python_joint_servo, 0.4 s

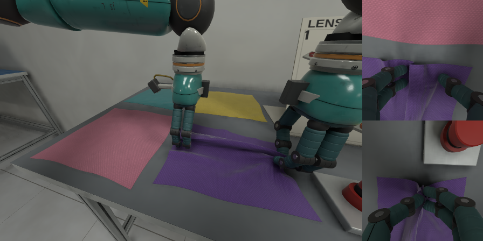R joints 80 48 -66 116 76 -92 -106, 397 -94 36, -1 0 -100, -99 -15 1, 0, tips 0 -7 143, 12 9 146, -12 7 144. L joints 83 49 -71 110 -103 86 83, 422 102 17, -2 0 -100, 100 9 -2, 47, tips 0 33 145, 12 -32 147, -12 -31 147. Torso joints 446. Base. Head 20 32. Camera 189 30 209, 80 29 -53, 34 -94 0
right.servo_j([1.396, 0.838, -1.155, 2.019, 1.326, -1.597, -1.847])
right.gripper.move(0.000)
right.move_thumb(0.000, -0.007, 0.143)
right.move_index(0.012, 0.009, 0.146)
right.move_middle(-0.012, 0.007, 0.144)
left.servo_j([1.441, 0.855, -1.248, 1.914, -1.793, 1.493, 1.446])
left.gripper.move(0.047)
left.move_thumb(0.000, 0.033, 0.145)
left.move_index(0.012, -0.032, 0.147)
left.move_middle(-0.012, -0.031, 0.147)
torso.move(0.446)
base.move(0.000, 0.000, 0.000)
head.move(0.348, 0.559)

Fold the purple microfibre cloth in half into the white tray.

right.servo_j([1.397, 0.839, -1.155, 2.020, 1.326, -1.598, -1.846])
right.move_thumb(0.000, 0.002, 0.139)
right.move_index(0.012, -0.001, 0.142)
right.move_middle(-0.012, 0.000, 0.141)
left.servo_j([1.452, 0.862, -1.239, 1.925, -1.779, 1.505, 1.443])
left.gripper.move(0.051)
left.move_thumb(0.000, 0.036, 0.147)
head.move(0.346, 0.558)
